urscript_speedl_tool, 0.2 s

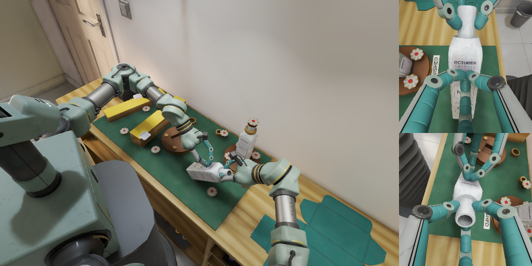R 124 702 428, -52 72 45, 79 22 57, 23, tips 0 -19 146, 16 11 145, -17 11 146. L 56 731 489, 53 70 -47, -30 -37 -88, 0, tips 0 6 147, 8 -4 146, -8 -4 148. Base. Camera 898, 3 75 66, 100 -4 0

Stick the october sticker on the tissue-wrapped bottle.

speedl(in_tool([0.000, 0.000, 0.000, 0.00, 0.00, 0.00]), a=5) # right
rq_move(241) # right
set_thumb([0.000, 0.000, 0.000]) # right
set_index([0.000, 0.000, 0.000]) # right
set_middle([0.000, 0.000, 0.000]) # right
speedl(in_tool([-0.015, -0.007, -0.013, 0.00, 0.00, 0.00]), a=5) # left
rq_move(255) # left
set_thumb([0.000, 0.000, 0.000]) # left
set_index([0.000, 0.000, 0.000]) # left
set_middle([0.000, 0.000, 0.000]) # left
set_base([0.000, 0.000, 0.00])
